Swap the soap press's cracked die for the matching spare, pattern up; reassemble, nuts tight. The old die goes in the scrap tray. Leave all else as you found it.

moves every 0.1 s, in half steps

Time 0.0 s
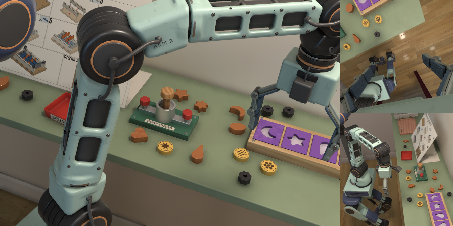C538 R569650423500600500586500448138e485593404

R500500500500500500460
R494502508500500500460
R487504519500498500460
R474510542500498500460
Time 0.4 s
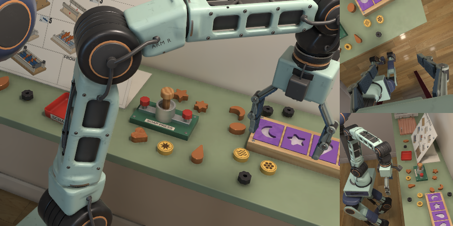C538 R568650425500600500586500449118e484593404

R461516566500496500460
R449520580500494500460
R445520583500496500467
R446520585500496500500
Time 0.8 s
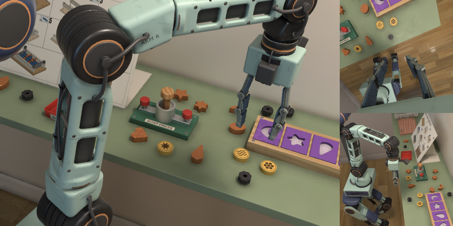C538 R558654441500600500587500451060e480592403

R445520588500494500500
R445520588503494501500
R445520588503496501500
R448522585500496500500
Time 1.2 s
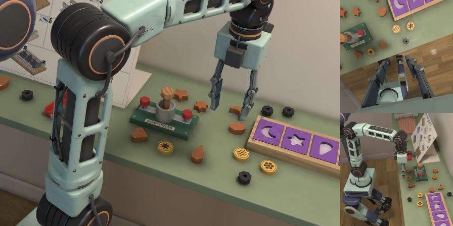C538 R545659462500600500589500455056e478592404

R446522585500494500500
R444520586503494501500
R445520588503494501500
R446522585
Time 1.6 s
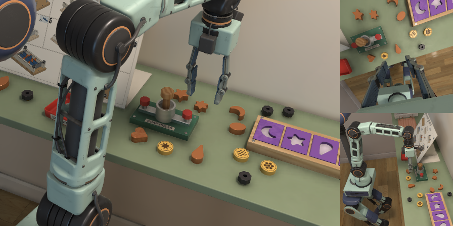C538 R533664481500600499591500459056e479593410

R447522587501496502500
R446520585502494499500
R447520587502494499500
R447520583503494501500
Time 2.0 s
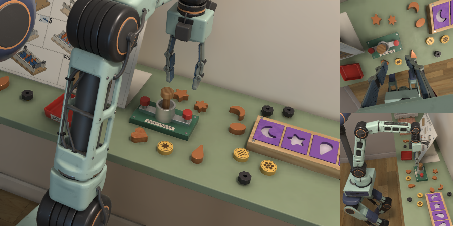C538 R522668498501600499592499462056e481595420

R449522580
R459524562500496500500
R477526537
R492520515
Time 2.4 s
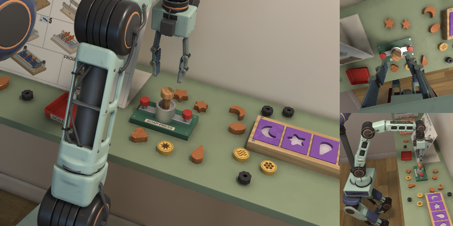C538 R513674511500600499594499465056e482599430

R499510503503500501500
hold
hold
hold
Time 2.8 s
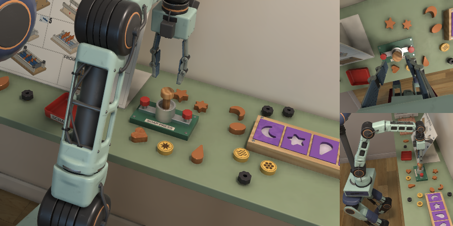C538 R513675511500600500594500465056e482599430

R502510499
R505524496
R503538497
R501546497
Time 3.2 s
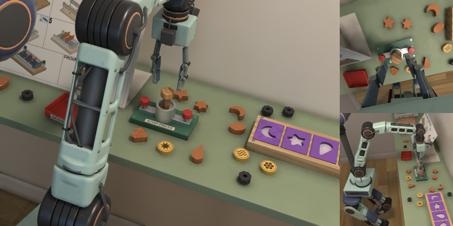C538 R514681511500600500594500465056e482599430

R500546500
R500538500
R500522500
R500508500
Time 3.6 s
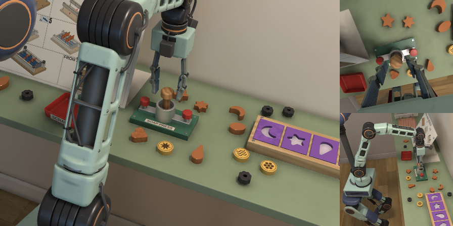C538 R514688511500600500594500465056e483599431

hold
R500500500502500499460
R500500500502500499460
R500500500500500500460
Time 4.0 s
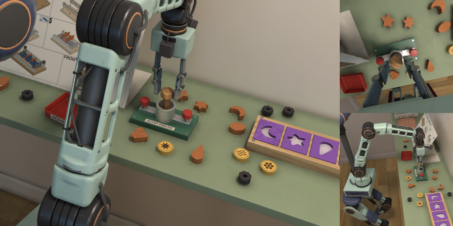C538 R514688511500600501594500465037e483599431

R500500500498500501460
R500500500500500500490
R500500500500500500490
R499500498500500500490
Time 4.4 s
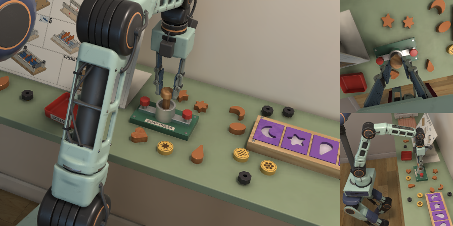C538 R514688511500600500594500465034e483599431

hold
R500500500
hold
hold
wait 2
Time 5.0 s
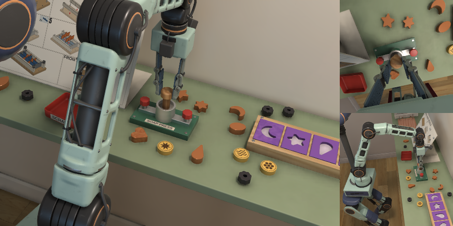C538 R514688511500600500594500465034e483599431

R500486500
R500468500
R500456500
R503452495500502500500
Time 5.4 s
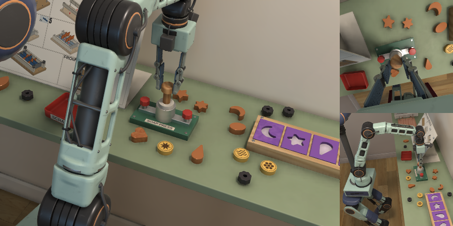C538 R514682511500600500594500465034e482599430

R515460480500516500500
R529470459500534500500
R541484438500550500500
R549494425498560501500
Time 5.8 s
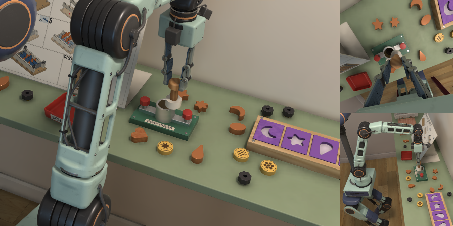C538 R518675505500600501586500449034e481596424

R554500421498564501500
R554500421498564501500
R554500421500566500500
R554500421500566500500
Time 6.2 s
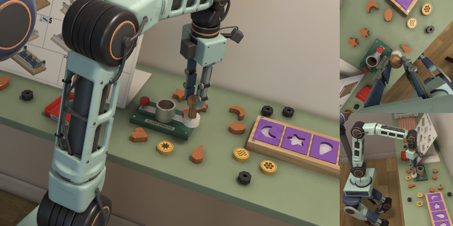C538 R531675485500600501546501411034e480594415

R555500419497564499500
R554504421497564499500
R548524429500560500500
R541546438500550500500
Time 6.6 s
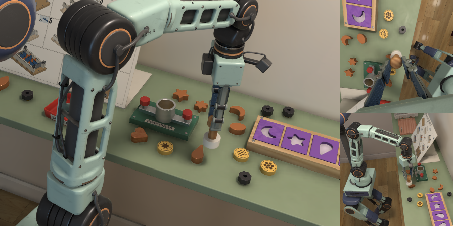C538 R543677468500600501500501400034e480593409

R525564462497530499500
R513572481497514499500
R504562494
R499544498
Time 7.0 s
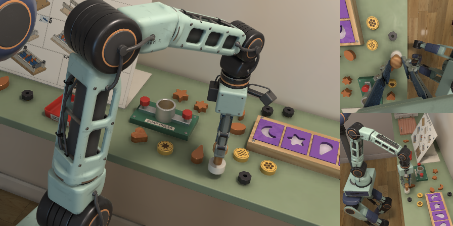C538 R547691463500600500485499401034e482593411

R498526501502500499500
R501514502
R500504500500500500500
hold
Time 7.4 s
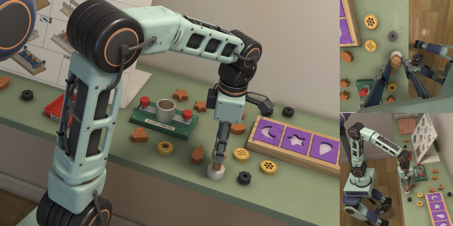C538 R546695463500600500484500401034e483594412

hold
R500500500500500500512
hold
hold
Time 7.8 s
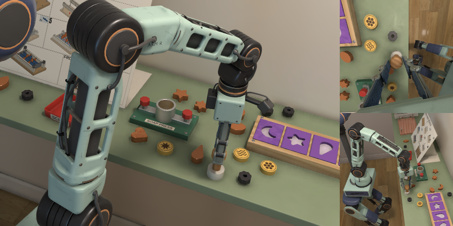C538 R546695463500600500484500401046e483594412

hold
R500496500
R500480500
R497462505500506500491
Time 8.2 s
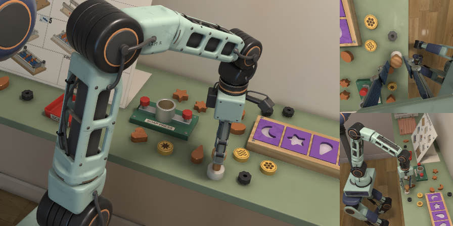C538 R546694463500600500484500401046e482594411

R489458529500540500500
R478468556500578500500
R469484573500598500500
R467494578500608500500
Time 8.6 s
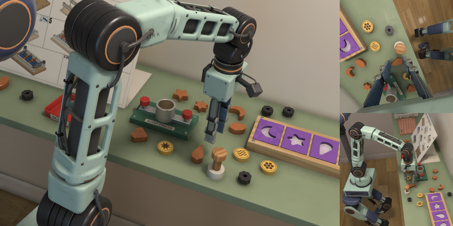C538 R542687473500600500439500420037e482594414

R469500578502610499500
R468502576502610499500
R468500576503610501500
R468500574503606501500
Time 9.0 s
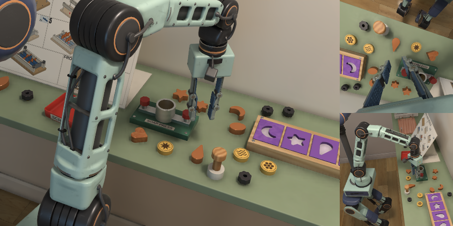C538 R535686490500600500400500491037e482596423

R478502554500576500500
R487504532500546500500
R492504520502532499500
R492502520502530499500
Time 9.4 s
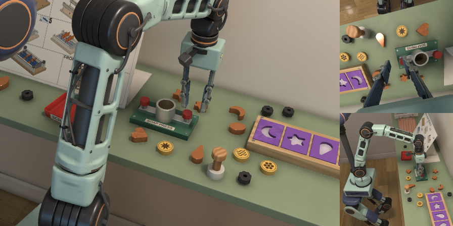C538 R532687498500600499405500531037e482598429

R492504520501530502500e490508520
R492508520501530502500e471512535
R492506520500528500500e449518550
R492512520499524498500e446522554
